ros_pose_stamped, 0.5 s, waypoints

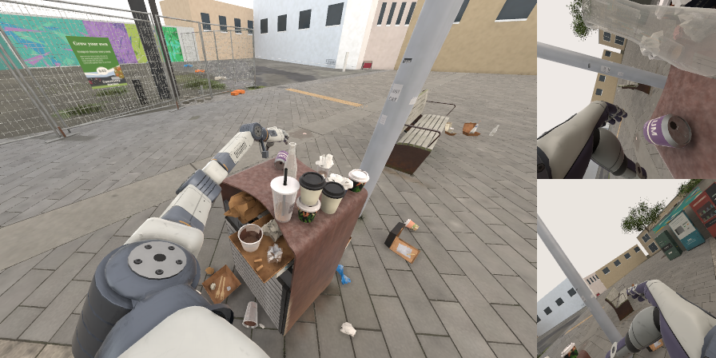R 408 -322 1089, 64 76 -11, 76 -59 29, 96, tips 15 -12 123, 21 106 124, 4 106 125, -13 107 122, -28 104 102. L 719 637 1017, 48 45 -75, -85 45 -28, 92, tips 15 7 124, 21 -100 126, 4 -100 125, -12 -101 122, -27 -99 105. Head 46 36. Camera 111 63 1408, 56 59 -58, 72 -69 0
right_pose: {position: {x: 0.4076, y: -0.3223, z: 1.0894}, orientation: {x: -0.621, y: -0.410, z: -0.639, w: 0.192}}
right_gripper: {position: 0.0960}
right_thumb: {thumb_x: 0.0149, thumb_y: -0.0120, thumb_z: 0.1231}
right_index: {index_x: 0.0211, index_y: 0.1056, index_z: 0.1242}
right_middle: {middle_x: 0.0039, middle_y: 0.1063, middle_z: 0.1253}
right_ring: {ring_x: -0.0125, ring_y: 0.1067, ring_z: 0.1216}
right_little: {little_x: -0.0281, little_y: 0.1044, little_z: 0.1022}
left_pose: {position: {x: 0.7195, y: 0.6374, z: 1.0171}, orientation: {x: -0.520, y: 0.777, z: 0.056, w: 0.349}}
left_gripper: {position: 0.0917}
left_thumb: {thumb_x: 0.0150, thumb_y: 0.0065, thumb_z: 0.1242}
left_index: {index_x: 0.0211, index_y: -0.1003, index_z: 0.1257}
left_middle: {middle_x: 0.0040, middle_y: -0.1001, middle_z: 0.1254}
left_ring: {ring_x: -0.0125, ring_y: -0.1010, ring_z: 0.1216}
left_little: {little_x: -0.0275, little_y: -0.0994, little_z: 0.1049}
head: {pan: 0.804, tilt: 0.622}

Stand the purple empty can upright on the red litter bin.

right_pose: {position: {x: 0.4076, y: -0.3224, z: 1.0893}, orientation: {x: -0.621, y: -0.411, z: -0.639, w: 0.193}}
left_pose: {position: {x: 0.7355, y: 0.6222, z: 0.9944}, orientation: {x: -0.249, y: 0.852, z: 0.161, w: 0.432}}
left_gripper: {position: 0.0913}
left_thumb: {thumb_x: 0.0151, thumb_y: 0.0064, thumb_z: 0.1243}
left_index: {index_x: 0.0210, index_y: -0.1003, index_z: 0.1257}
left_middle: {middle_x: 0.0041, middle_y: -0.0999, middle_z: 0.1253}
left_ring: {ring_x: -0.0125, ring_y: -0.1012, ring_z: 0.1215}
left_little: {little_x: -0.0276, little_y: -0.1004, little_z: 0.1048}
